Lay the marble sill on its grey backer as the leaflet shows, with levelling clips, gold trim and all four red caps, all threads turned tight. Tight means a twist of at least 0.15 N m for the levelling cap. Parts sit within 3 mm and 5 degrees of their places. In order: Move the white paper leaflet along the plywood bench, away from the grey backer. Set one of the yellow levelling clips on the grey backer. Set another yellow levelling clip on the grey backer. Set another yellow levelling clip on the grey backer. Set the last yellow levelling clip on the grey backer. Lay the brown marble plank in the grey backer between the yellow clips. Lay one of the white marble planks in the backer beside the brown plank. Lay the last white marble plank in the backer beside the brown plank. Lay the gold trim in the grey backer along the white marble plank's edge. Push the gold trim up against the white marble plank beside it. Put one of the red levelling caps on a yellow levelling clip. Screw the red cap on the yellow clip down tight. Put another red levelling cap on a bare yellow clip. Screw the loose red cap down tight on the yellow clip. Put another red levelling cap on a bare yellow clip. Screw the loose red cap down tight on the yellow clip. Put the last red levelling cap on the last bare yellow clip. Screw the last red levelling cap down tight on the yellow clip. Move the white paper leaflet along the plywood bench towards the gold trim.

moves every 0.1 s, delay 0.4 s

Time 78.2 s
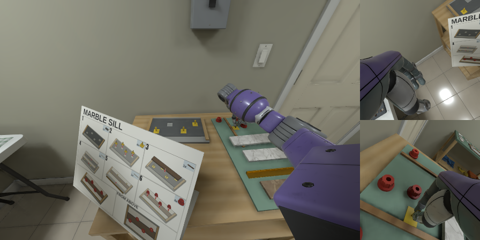C538 R579606381500600500600500506000t515540624i517553625m506544570r490540562e581560309 L377510275504591458509458410030t515476625i523431625m506431625r490460566e405497222 E467536

R501480500
R500490500t502511497m500500497r500501498
R500498500
R500501500499500500500m500501498r500501499
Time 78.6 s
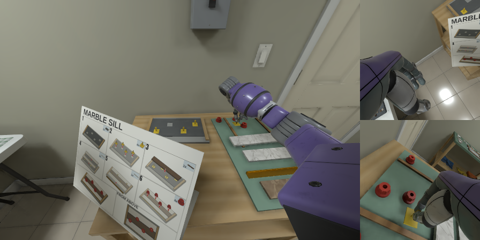C538 R579597381499600500600501506000t515540624i517552625m506544567r490540559e582557309 L377510275504591458509458410030t515476625i523431625m506431625r490460566e405498222 E467536

hold
hold
R483499501501494499500
R465498503502486498500
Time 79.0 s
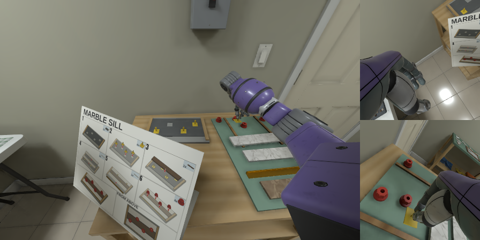C538 R579593381500600500600500506000t515540624i517553625m507544564r490542557e583555310 L377510275504591458509458410030t515476625i523431625m506431625r490460566e405498222 E467536

R451498504502480498500
R443498505502477498500
R440498505502475498500
R441498505502476498500e482503507
